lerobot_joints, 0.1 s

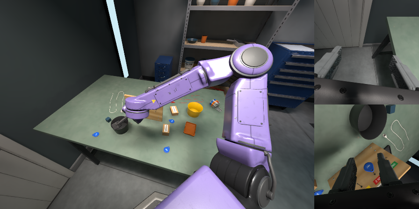R joints 142 38 50 129 61 70 -46, 489 -125 156, 60 -1 -80, 73 43 53, 42. L joints 138 79 67 132 30 113 39, 481 351 253, 63 34 -69, 47 -88 0, 94. Torso joints 650. Base. Head -32 43. Camera 120 -44 571, 61 -39 -69, -54 -84 0
{"right_j1.pos": 142.3, "right_j2.pos": 38.0, "right_j3.pos": 50.0, "right_j4.pos": 128.9, "right_j5.pos": 61.2, "right_j6.pos": 69.9, "right_j7.pos": -45.7, "right_grip.pos": 45, "left_j1.pos": 137.8, "left_j2.pos": 79.0, "left_j3.pos": 66.7, "left_j4.pos": 131.9, "left_j5.pos": 30.0, "left_j6.pos": 112.7, "left_j7.pos": 38.9, "left_grip.pos": 100, "t1.pos": 650.0, "forward.pos": 0.0, "left.pos": 0.0, "turn_left.pos": 0.0, "pan.pos": -32.4, "tilt.pos": 43.4}

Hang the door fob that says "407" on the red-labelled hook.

{"done": true}
